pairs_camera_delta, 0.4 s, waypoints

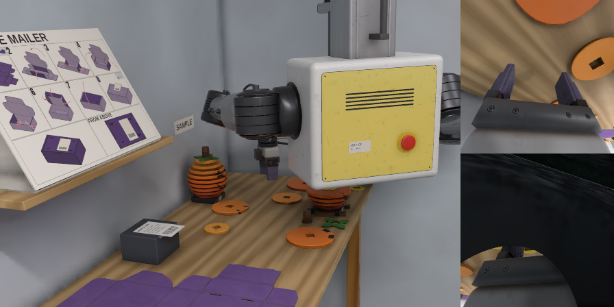R 474 97 1902, 5 97 24, 100 -5 3, 51. L 138 72 1880, 5 97 24, 24 22 -95, 74. Base. Camera 592, -5 -97 -24

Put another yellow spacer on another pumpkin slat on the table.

R: position x=-89 y=-48 z=-6 rotation rx=-1.1 ry=-26.2 rz=-6.5 grip=-4 | L: position x=+0 y=+0 z=+0 | base forward=+0 left=+0 turn_left=+0.0
